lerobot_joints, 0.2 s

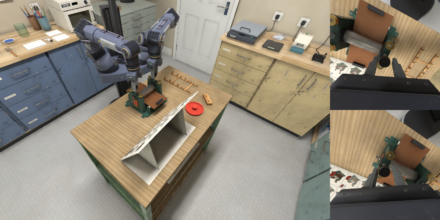R joints -11 47 19 56 -32 89 152, 578 -86 183, 0 0 -100, -83 55 0, 40. L joints 0 43 43 73 -43 89 -94, 515 63 183, -1 -1 -100, -66 75 0, 39. Torso joints 481. Base. Camera 1276 -287 777, -58 34 -74, 47 88 4
{"right_j1.pos": -10.7, "right_j2.pos": 47.0, "right_j3.pos": 19.5, "right_j4.pos": 55.8, "right_j5.pos": -32.2, "right_j6.pos": 88.8, "right_j7.pos": 152.3, "right_grip.pos": 36, "left_j1.pos": -0.2, "left_j2.pos": 43.4, "left_j3.pos": 43.3, "left_j4.pos": 72.6, "left_j5.pos": -43.2, "left_j6.pos": 88.8, "left_j7.pos": -93.5, "left_grip.pos": 35, "t1.pos": 481.2, "forward.pos": 0.0, "left.pos": 0.0, "turn_left.pos": 0.0}

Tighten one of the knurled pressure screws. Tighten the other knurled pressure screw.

{"right_j1.pos": -9.0, "right_j2.pos": 47.5, "right_j3.pos": 23.5, "right_j4.pos": 55.7, "right_j5.pos": -35.1, "right_j6.pos": 89.7, "right_j7.pos": 127.7, "right_grip.pos": 36, "left_j1.pos": -2.2, "left_j2.pos": 42.2, "left_j3.pos": 39.3, "left_j4.pos": 72.5, "left_j5.pos": -40.7, "left_j6.pos": 87.5, "left_j7.pos": -69.1, "left_grip.pos": 35, "t1.pos": 480.6, "forward.pos": 0.1, "left.pos": -0.2, "turn_left.pos": 0.0}
